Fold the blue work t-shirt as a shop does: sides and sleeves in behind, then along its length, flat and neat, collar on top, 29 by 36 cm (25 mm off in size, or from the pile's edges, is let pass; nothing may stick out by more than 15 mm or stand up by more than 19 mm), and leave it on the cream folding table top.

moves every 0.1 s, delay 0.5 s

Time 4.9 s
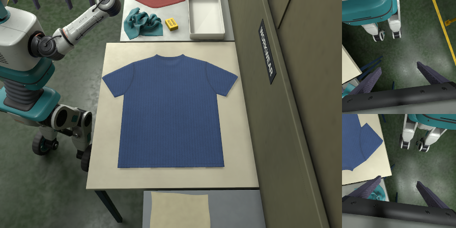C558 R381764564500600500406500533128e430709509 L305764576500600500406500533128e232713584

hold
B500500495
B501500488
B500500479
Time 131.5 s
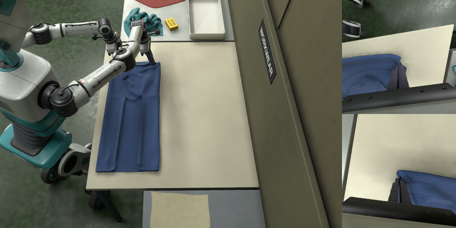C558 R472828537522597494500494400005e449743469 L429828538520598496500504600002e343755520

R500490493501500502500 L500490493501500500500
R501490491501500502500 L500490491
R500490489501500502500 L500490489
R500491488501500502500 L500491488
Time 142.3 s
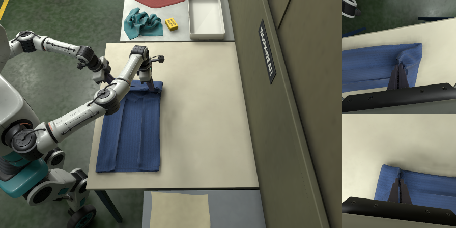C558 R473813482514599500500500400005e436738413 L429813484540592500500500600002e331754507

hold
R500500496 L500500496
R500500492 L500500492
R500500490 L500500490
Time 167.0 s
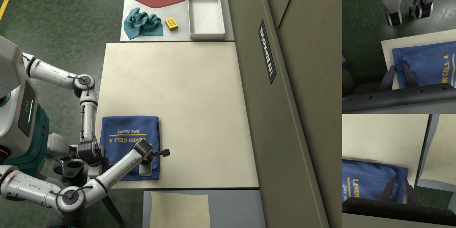C558 R472821373500600505501505400034e419742318 L427822369510599500500500600032e406756443

R498489509499500500500 L500490510
R498490511498499500489 L500490512e504493512
R498491511 L500491513
R498492512499500500497 L500492513500500500496
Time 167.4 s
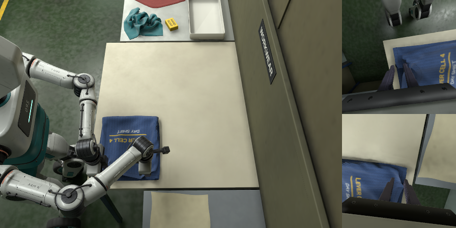C558 R472816373500600503500503400034e419739318 L427816369511599500500500600029e407754443

R498492511 L500492512
R498493510 L500493511
R499496506 L500496507
hold
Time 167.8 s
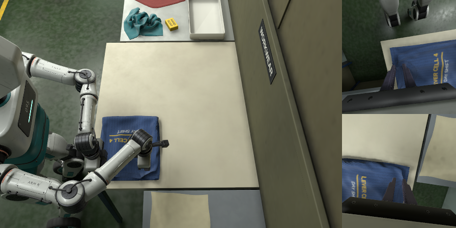C558 R471812377500600501501501400023e420737322 L427812374511599500500500600024e408751448

hold
hold
hold
R501500507500500499504e502496507 L498500508500500500503
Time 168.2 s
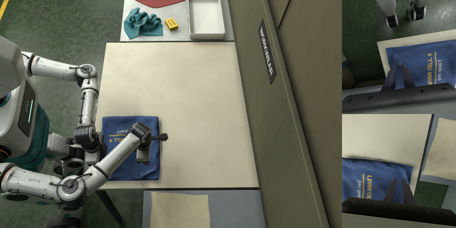C558 R470809381500600500501500400020e421736325 L427809379511599500500500600020e409750453

R502501515500500498508 L497501516500500500507
R502501520500500498500 L496501521
R502502521500500498513 L495501523500500501512
R503501523500500497500 L495501524
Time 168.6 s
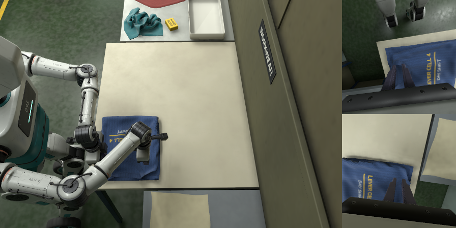C558 R471809381500600500501500400020e421736325 L427809379511599500500500600020e409750452

R503502524500500497506 L495502526500500500506
R503502525500500496500 L494502528
R502502526500500496506 L494503528500500500506
R503502527500500496500 L494503528e496500527
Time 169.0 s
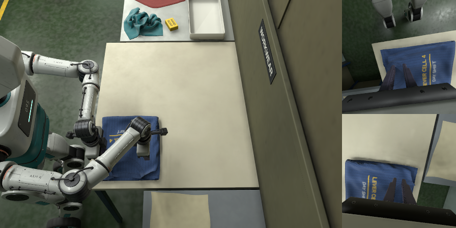C558 R472809389503600500501500400033e422735331 L425809387511599500500500600032e410752461

R504503527500500496506 L494503529501499501506
R503503527500500496500 L495503529
R503503527500500496500 L495503529
R504504528500500495500 L494503530
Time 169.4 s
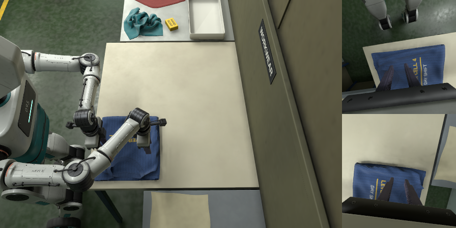C558 R473810400508600500501500400045e423736340 L423810399511599499500501600044e408754473

R504504529500500495505 L494504531500500501505
R503504530501500495500 L494505531500500502500
R504504530501500494500 L494505531
R504505528500500494500 L494505529
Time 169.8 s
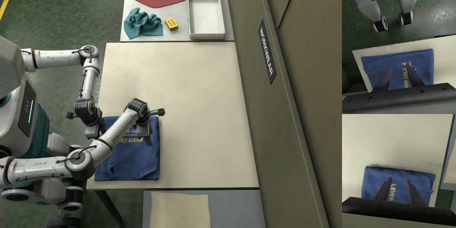C558 R474811410513599500501500400051e423737348 L421811410511599500499500600050e407754482

R503505525500500495504 L495506525501500501504
R502505519500500495500 L496507519501500502500
R502506512500500495500 L498507512
R501506506 L499507506
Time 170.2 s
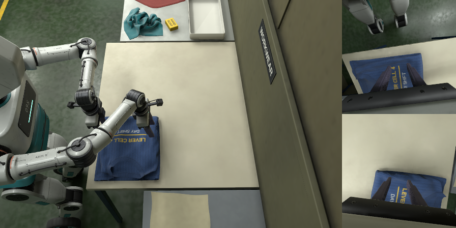C558 R476813425521598500501500400056e420739362 L418813425509600500499501600055e399755499

R500507502 L500507502
R500508500 L500507500e499500502
R500508499 L500508500
R500508500 L500508500
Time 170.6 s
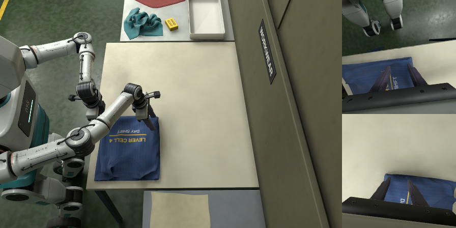C558 R477816433528596499500499400060e417741371 L416816433508600500499500600059e395756506

R500509500 L500509500
R500509500 L500509500
R500508500500500499500 L500508500
R500507500 L500508500
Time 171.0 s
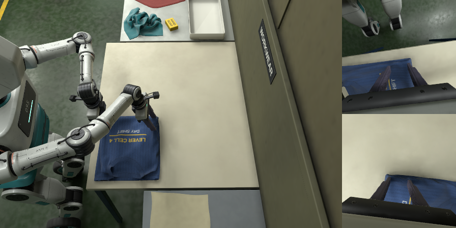C558 R477819433529596500501500400060e417742371 L416819434507600500499500600059e394757507

R500508500 L500508500
R501507500 L500507500
R500506500 L500505500
R500504500 L500503500
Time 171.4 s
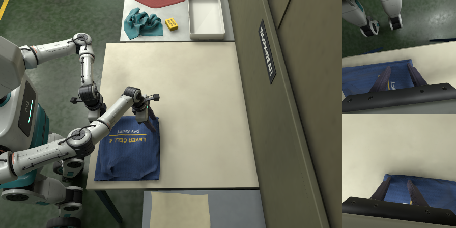C558 R477823433529596500501500400060e417744372 L416823434507600500499500600059e393759507

hold
hold
hold
R500497500 L500497500
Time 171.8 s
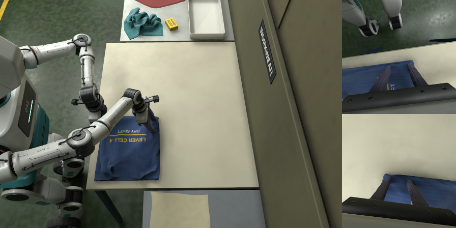C558 R477825433530596500501500400060e417746372 L416826434507600500499500600059e393760507

R500493499500500501500 L500493500
R500491499 L501490500
R501491499 L501489500
R500491498 L501490500
R500490497500500501500 L501490500
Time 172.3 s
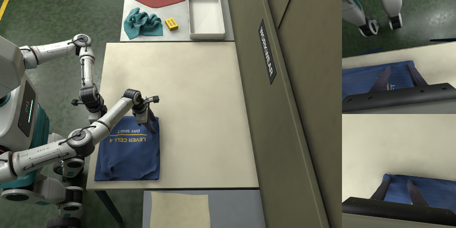C558 R477825433530596500501500400060e417746372 L416826434507600500499500600059e393760507

R500491496 L502491500
R501494494500500502500 L503493500500500499500
R501496490500500504500 L506495501500500498500
R502496485500500505500 L508496501500500497500
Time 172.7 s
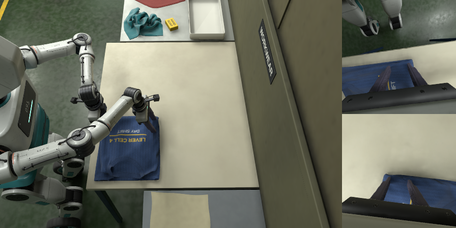C558 R477822433529596500501500400060e417744371 L416822434508600500499500600059e394758507

R502496480500500505500 L511497502500500497500
R502496477500500505500 L512497502500500497500
R502498476500500505500 L513498501500500497500
R502500476500500506500 L513499501500500497500
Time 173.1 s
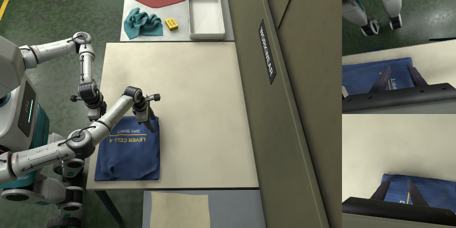C558 R477819430526597500501500400060e418742369 L418818434509600500499500600059e394757507

R502501475500500506500 L513501501500500497500
R502503475500500506500 L513503502500500497500
R502504476500500505500 L512504502500500497500
R501505479500500505500 L511505502500500497500
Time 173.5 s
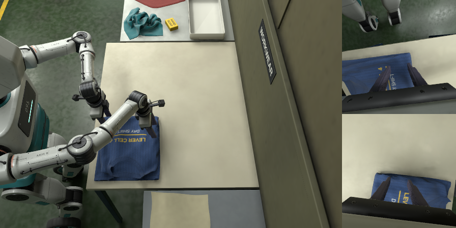C558 R478817420518598500501500400060e420741361 L423817435513599500499500600059e394756507

R501506485500500504500 L508506501
R501506491500500503500 L505506500500500498500
R500506495499500502500 L502506500e500499500
R500507497 L501507500
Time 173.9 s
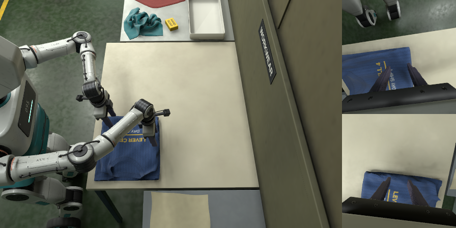C558 R479818410510599500501500400060e422742355 L428818435518598500499500600059e394756507

R500508498500500501500 L502508500
R501508497 L501509500
R501508498 L501508500
R500508499 L501507500
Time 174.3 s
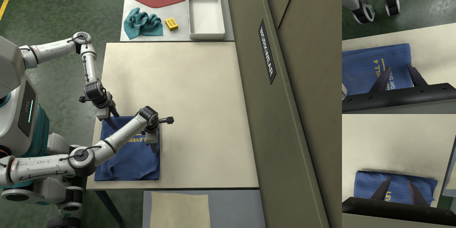C558 R479821405505600500501500400060e422744353 L431821436520598500499500600059e394757507

R500508500 L500507500
R500507500 L500506500
R500504499500500501500 L500504500
hold
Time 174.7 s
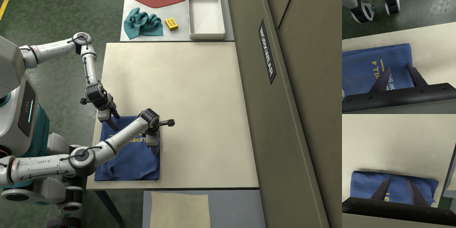C558 R480824404504600500501500400060e422746354 L431824436520598500499500600059e394758507

hold
hold
hold
R500497501 L500497500
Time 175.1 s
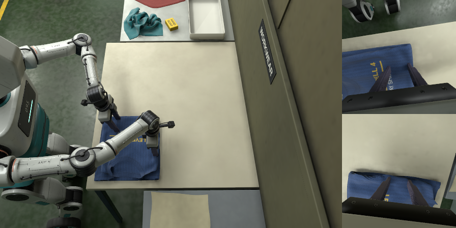C558 R479827404504600500501500400060e421747355 L432827436520598500499500600059e393759507

R500492501 L500493500
R500490501 L499490499
R500489501500500499500 L499489498
R499489502 L500489497
R498489503 L499489497
R498492505 L498491496500500501500
